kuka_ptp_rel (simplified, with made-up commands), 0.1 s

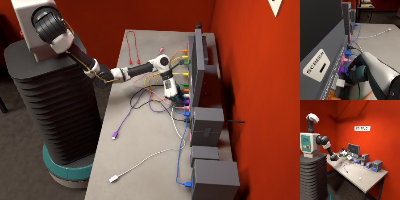R joints 26 10 67 -37 -87 139, 517 -457 37, 50 -32 -81, -62 -78 -8, 0, tips 12 44 122, 15 60 126, 7 45 63, -10 43 56, -22 42 51. Torso joints 366. Base. Camera -82 -1243 1089, 31 60 -73, 89 -46 0

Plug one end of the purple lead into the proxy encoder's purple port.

PTP_REL {A1 -0.70, A2 0.02, A3 1.10, A4 0.08, A5 -0.38, A6 -0.16}
SET_thumb({thumb_x -0.5, thumb_y -5.9, thumb_z 1.5})
SET_index({index_x -1.0, index_y 5.6, index_z 1.6})
SET_middle({middle_x 0.0, middle_y -0.1, middle_z 1.0})
SET_ring({ring_x 0.1, ring_y -1.3, ring_z 2.7})
SET_little({little_x 0.3, little_y -0.5, little_z 1.5})
